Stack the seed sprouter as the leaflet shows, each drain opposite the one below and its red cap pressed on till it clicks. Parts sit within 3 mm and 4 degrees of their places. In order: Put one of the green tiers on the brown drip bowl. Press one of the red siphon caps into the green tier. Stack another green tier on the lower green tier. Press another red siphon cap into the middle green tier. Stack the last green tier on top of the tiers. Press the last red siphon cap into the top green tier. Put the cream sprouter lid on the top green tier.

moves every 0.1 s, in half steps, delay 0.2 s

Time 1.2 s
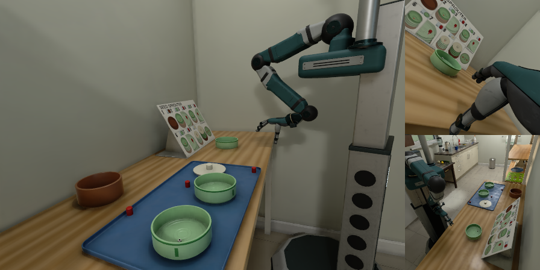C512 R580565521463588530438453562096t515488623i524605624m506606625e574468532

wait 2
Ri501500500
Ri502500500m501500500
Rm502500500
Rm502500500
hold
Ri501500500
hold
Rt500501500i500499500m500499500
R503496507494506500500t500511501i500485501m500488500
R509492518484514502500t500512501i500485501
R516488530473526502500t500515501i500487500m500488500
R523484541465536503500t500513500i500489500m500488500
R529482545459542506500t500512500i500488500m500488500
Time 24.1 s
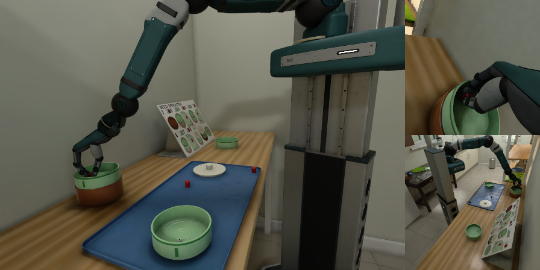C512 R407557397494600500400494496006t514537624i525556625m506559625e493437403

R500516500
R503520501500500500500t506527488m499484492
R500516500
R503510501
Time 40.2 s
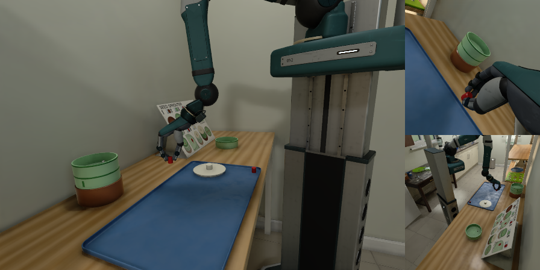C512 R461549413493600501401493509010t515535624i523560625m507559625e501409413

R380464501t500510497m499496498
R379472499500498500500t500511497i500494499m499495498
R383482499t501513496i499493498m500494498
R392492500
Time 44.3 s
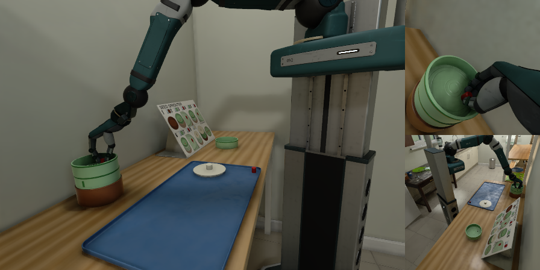C512 R410551413493600500400493507007t515537624i524559625m507558625e494429411

R503498501t500499500i500501500m500501500
Rt500497500i499503500m500503500
Rt500497500i500504500m500504500
hold
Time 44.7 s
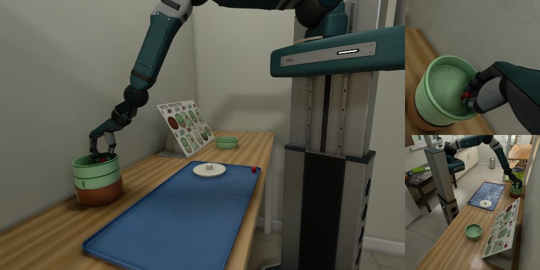C512 R411551413493600500400493507011t515534624i524561626m507560625e494428412

Rm500502500
R499496498t500498500i500499500m500501500
R500480500
R503462503502498499500t500497500i499500500m500502500
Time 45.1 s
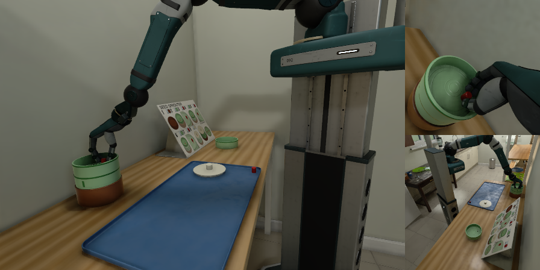C512 R411550413493600500400493507016t515532624i524564626m507563625e494428412

R519456514509490494500i500501500
R538464530520480490500
R555478547528470484500
R570492558533462480500
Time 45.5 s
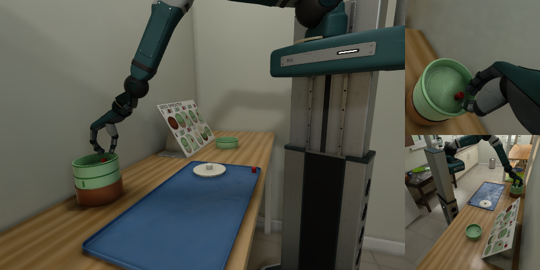C512 R415542417496600507400496499020t515530624i524564626m507564625e497419413

R579502563535458480500
R582506566534456478500
R586510571532456477500
R590514574530458477500
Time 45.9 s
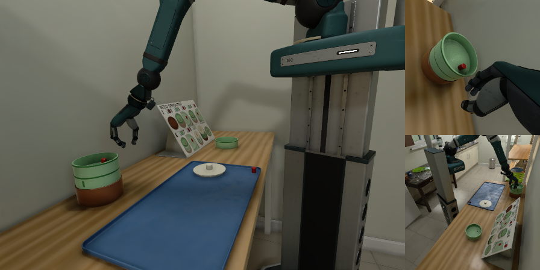C512 R432542431505594533406515471020t515529624i524564626m507565625e500411418

R593516577527458476500
R595518581525460475500
R596518584523462476500
R597518586520462475500
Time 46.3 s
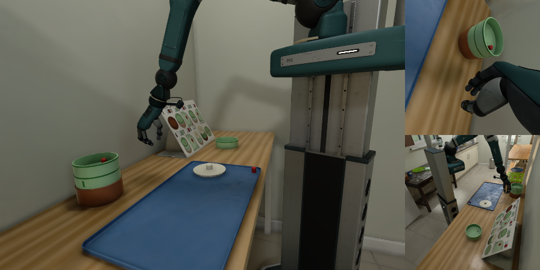C512 R452545447506584553423538449020t515529624i524564626m507565625e504408426

R598516588516464476500
R598516588515466477500
R596514589510468477500
R596514591508470477500
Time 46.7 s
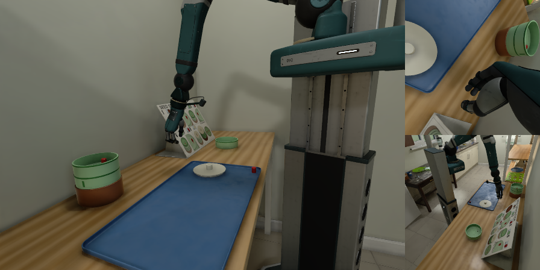C512 R472548465503576565447557437020t515529624i524564626m507565625e509407438

R598514594506472478500
R600512594502472478500
R597512593500474478500
R595512593497474482500
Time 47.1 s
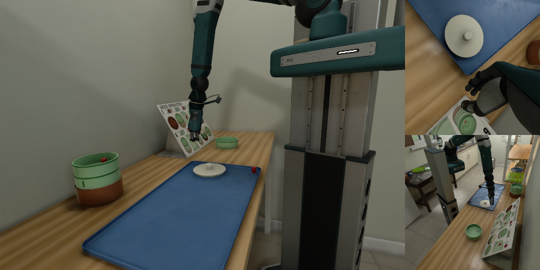C512 R493550484500573568473566430020t515529624i524564626m507565625e517408453

R596512595496474484500
R595512593494474485500
R591516587493476488500
R581520580492480490500
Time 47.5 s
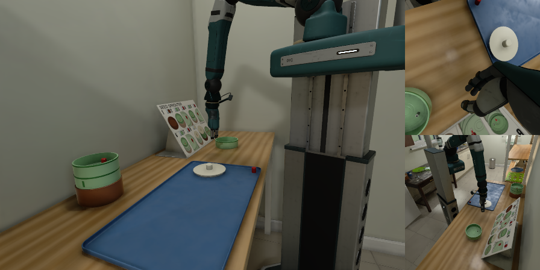C512 R512553503496575566496566425020t515529624i524564626m507565625e530411467

R566524568493484492500
R551528553493486494500
R533530534495490498500
R518528519
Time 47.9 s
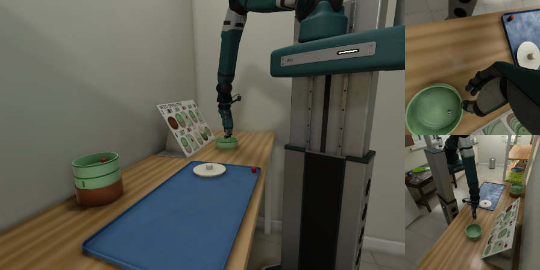C512 R527558517492579560511561421020t515529624i524564626m507565625e540418477

R507516508500498500500
hold
hold
hold
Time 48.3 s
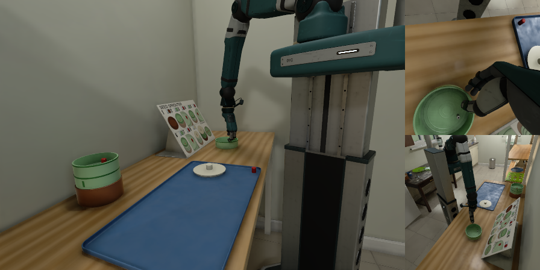C512 R529562519490580559513560421020t515529624i524564626m507565625e542422480

R500512500
R500524500
R500534500
R502538499
R502536499
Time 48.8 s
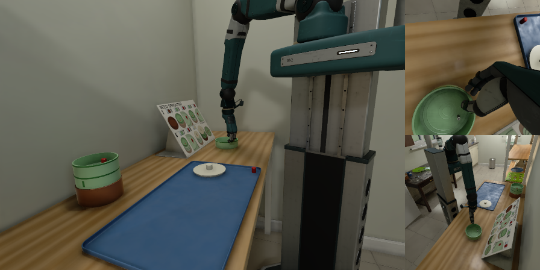C512 R529566520490580559513560421020t515529624i524564626m507565625e541426481

R499530498t500504501i500494500m499494500
R499520498
R500514500t500505500i500494500m500494500
Rt500506500i500493500m500494500
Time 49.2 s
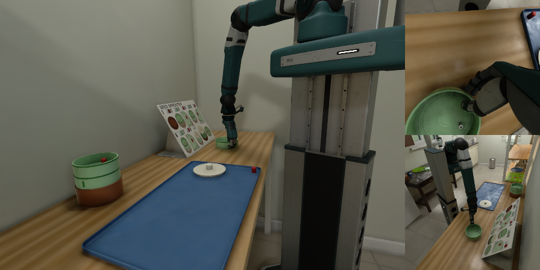C512 R529573519490580559513560421016t515531625i524562626m506562626e541432482

Rt500506500i500494500m500495500
Rt500502499i499498499m500499499
Rt501506497i499498498m500498498
Rt501505498
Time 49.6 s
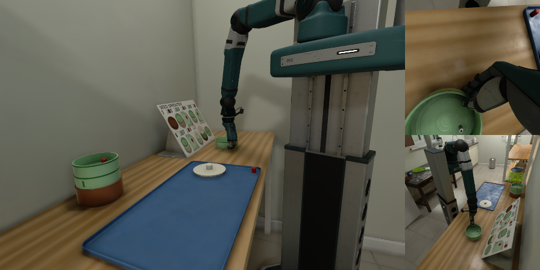C512 R530574520490580559513560421007t515534625i525556627m506557626e541432482

Rt500502500i500499500m500499500
Rt500497501i501501501m500501501
Rt500495501i500503501m500503501
Rt500494501i500505501m500505501
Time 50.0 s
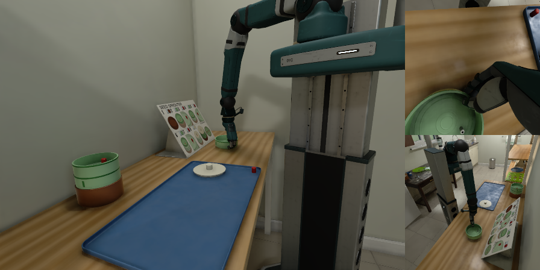C512 R529574520490580559513560421006t515535625i524556626m507557625e541432482

Rt500492500i501512500m500509500
Rt500496499i500507499m500506499
Rt500500499i499503499m500503499
hold
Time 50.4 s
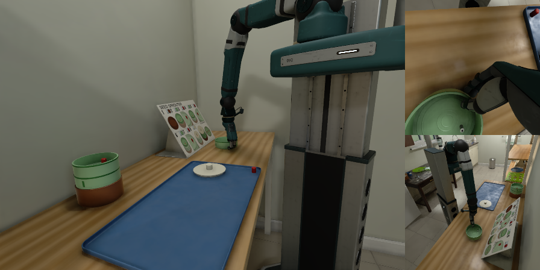C512 R529574520490580559513560421021t515528625i525564626m507564626e541432482

Rm500499500
Ri500499500
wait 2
R500484500
R500468500
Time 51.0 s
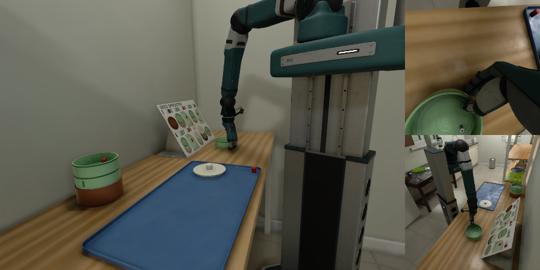C512 R529574520490580559513560421021t515529624i524564626m507564625e541432482

R500456500
R499452498
R498460501
R496472501
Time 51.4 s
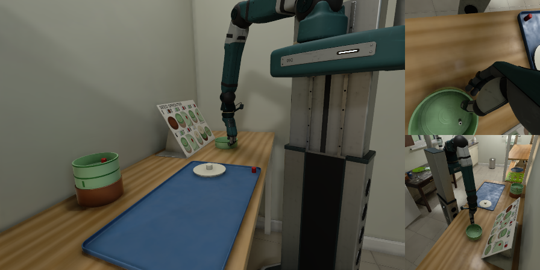C512 R529565519490580559513560421020t515529624i524564626m507564625e541424480

R496486501
hold
hold
hold
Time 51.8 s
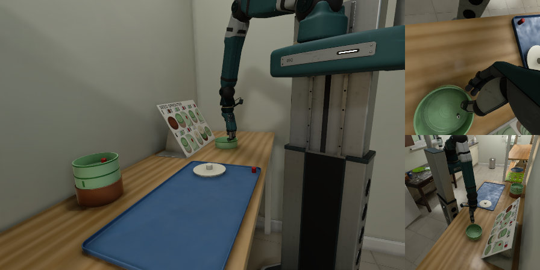C512 R529562520490580559513560421020t515529624i524564626m507564625e542421479

R502512499
R502526499
R500536500
R500540500
R500536500
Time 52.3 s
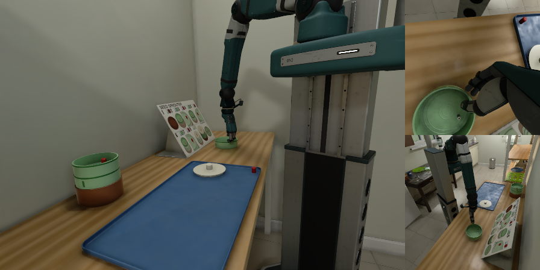C512 R529565520490580559513560421020t515529624i524564626m507564625e541426481

R502530499t500505500i500494500m500495500
R502522499
R500514500t500505500i500494500m500495500
R498506501t500505500i500494500m500494500
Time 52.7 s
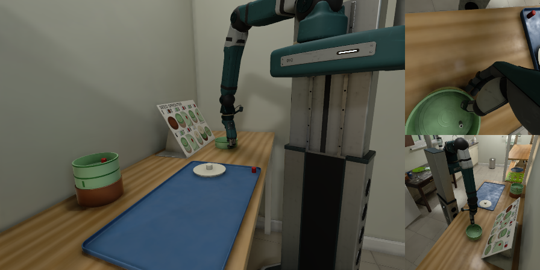C512 R529573520491580559513560421016t515531625i524562626m507562626e541432482

Rt500505500i500494500m500495500
Rt500501499i500498499m500499499
Rt500505498i499498498m500498498
R500498500t501507497i499497498
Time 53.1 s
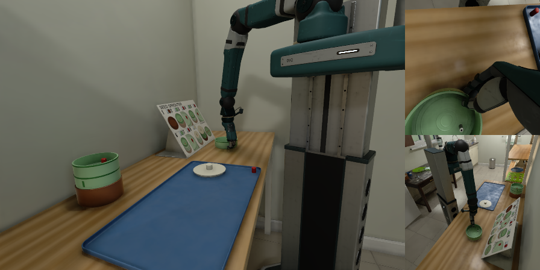C512 R529574520490580559513560421007t515534625i524556626m507557626e540433482

R502484499i499498499
R499468496m499497499
R490450487500498500500t500504499i499497499
R481436473500494500500
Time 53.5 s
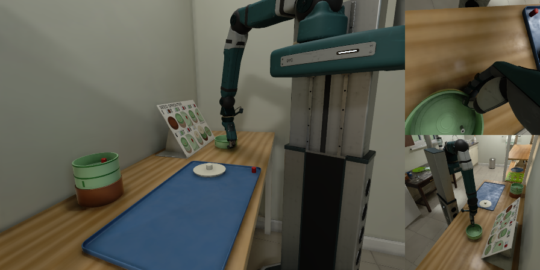C512 R529572520490580559513560421004t516537623i524556625m507557625e541429481

R464430452500488500500
R447434433497484499500
R438442419497480499500
R434450416497478499500
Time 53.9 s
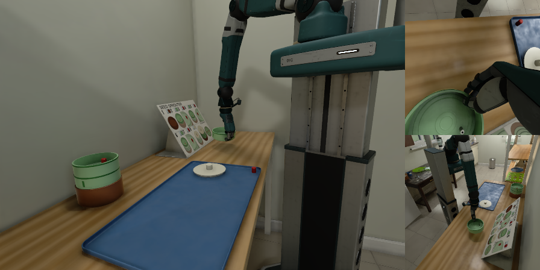C512 R523558512487580558518560422004t516537623i523556625m506556625e536415474

R434458414497476499500
R434464414497474499500
R434468414497474499500
R431472413499474498500
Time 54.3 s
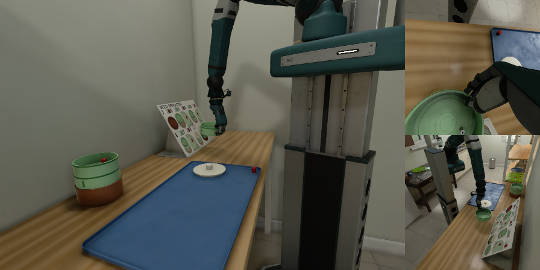C512 R508548493478581554532558425004t515537623i523555625m506556625e526405460

R431474413499474498500
R430476416499474496500
R430478416499474496500
R428480417499474498500
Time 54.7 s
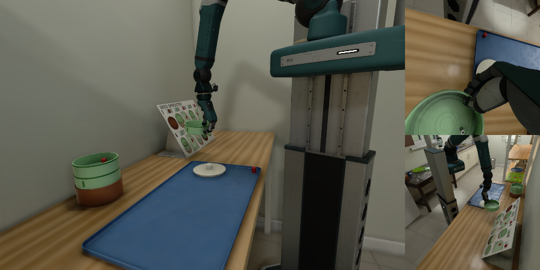C512 R493542474470582548546557432004t515537623i523555625m506556625e518400446

R428482417499474498500t499503499
R426482417499474498500
R424484418499476498500
R424486418499476498500
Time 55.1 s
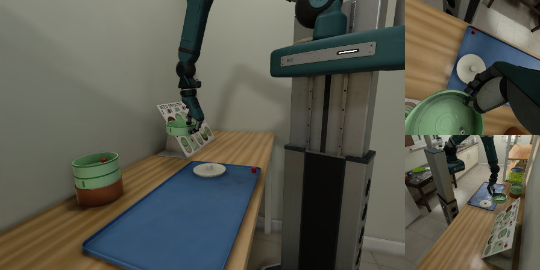C512 R477537456463584541560555442004t515537623i523555625m506556625e512399432

R424488418499478498500
R424488416499480498500
R422490417499480498500
R422492417499480498500
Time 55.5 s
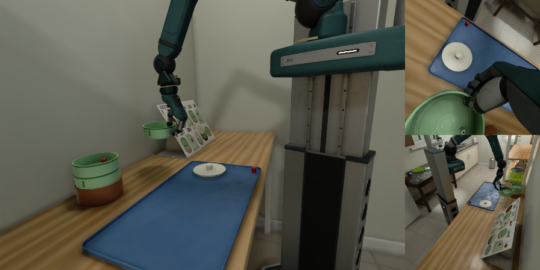C512 R460534437459585533570553452004t515537623i523555625m506556625e506401419

R419494416500482500500
R421496415500484500500
R424498418500486500500
R430500427499486498500
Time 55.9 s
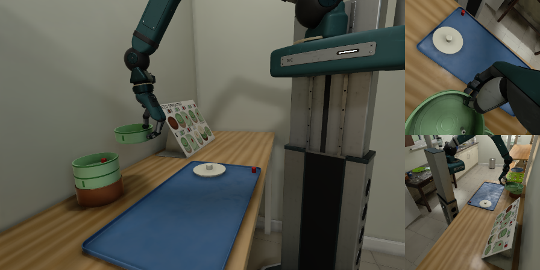C512 R443533419456585528577552463004t515537623i523555625m506556625e501409408

R441504438500490500500
R452508450500492500500
R466510462500494500500
R477512475
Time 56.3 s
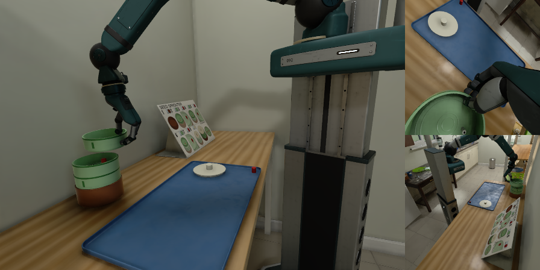C512 R428534403455586524581551470004t515537623i523555625m506556625e496420400

R489508487
hold
R501500502499498503500
hold
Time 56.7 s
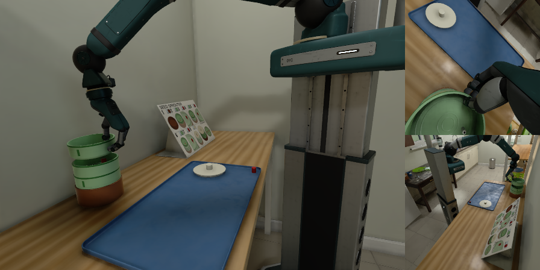C512 R424536398455586523582550471004t514537623i523555625m506556625e495425398

hold
R498510501501506502500
R496520501501510504500
R498526501
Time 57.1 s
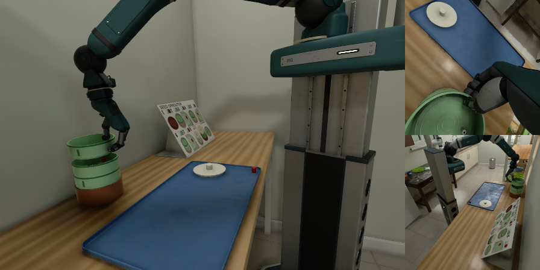C512 R424536399454586523581551472004t514537623i523555625m506556625e495425398

R500526500501502502500
R500520500
R500514500
R500506500
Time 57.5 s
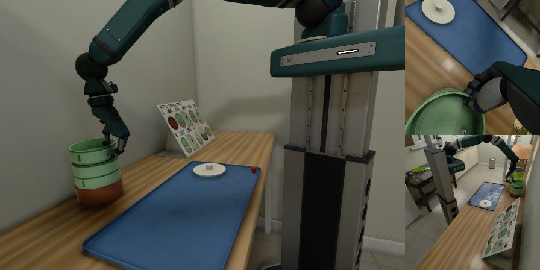C512 R424542399454585525579552468004t514537623i523555625m506556625e494429398

R500502500
hold
hold
R499502498501502497500
R499504498502504495500t500502500i500499500
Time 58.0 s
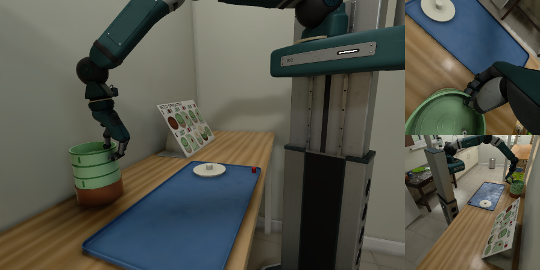C512 R424543399454585525579552468003t515537623i523555625m506556625e494430398

R499502498500504496500t500501500m500499500
R499502498t500499500i500501500m500502500
Rt500497499i500504500m500504500
Ri500505500m500505500
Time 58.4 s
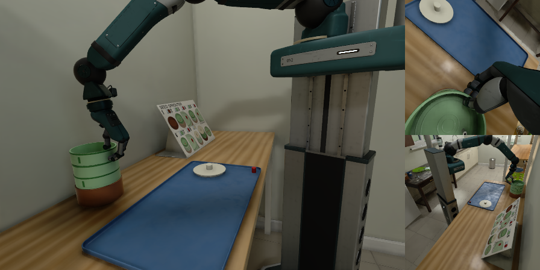C512 R424543399457586527580550467004t515536624i523554625m506556624e494432398

Rt500498500
Ri500504501m500503501
Rt501499501i500504501
Rt501498501m500502501
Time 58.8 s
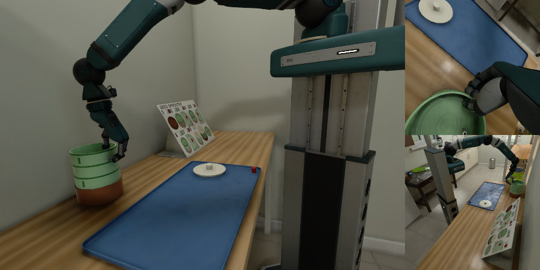C512 R424543399457586527580550467012t514533623i523559625m506561625e494432398

hold
hold
R500480500
R503458501t500498500i501502500m501502500
R515444505499498498500
